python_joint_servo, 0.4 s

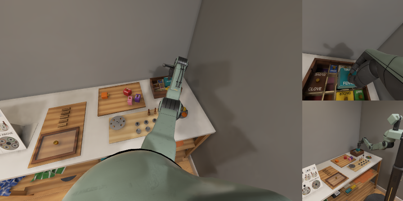R joints 36 55 47 12 -66 -1, 777 -422 135, 9 17 -98, 84 -54 -2, 0, tips 19 42 148, 22 68 150, 8 54 76, -13 48 72. Torso joints 632. Base. Head -19 52. Camera 102 -25 786, 59 -20 -78, -33 -95 0
arm.servo_j([0.630, 0.962, 0.818, 0.202, -1.159, -0.011])
arm.gripper.move(0.000)
arm.move_thumb(0.019, 0.042, 0.148)
arm.move_index(0.022, 0.068, 0.150)
arm.move_middle(0.008, 0.054, 0.076)
arm.move_ring(-0.013, 0.048, 0.072)
torso.move(0.632)
base.move(0.000, 0.000, 0.000)
head.move(-0.333, 0.899)

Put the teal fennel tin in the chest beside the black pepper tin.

arm.servo_j([0.630, 0.954, 0.741, 0.211, -1.073, -0.030])
arm.move_thumb(0.021, 0.060, 0.143)
arm.move_index(0.025, 0.050, 0.144)
arm.move_middle(0.008, 0.055, 0.076)
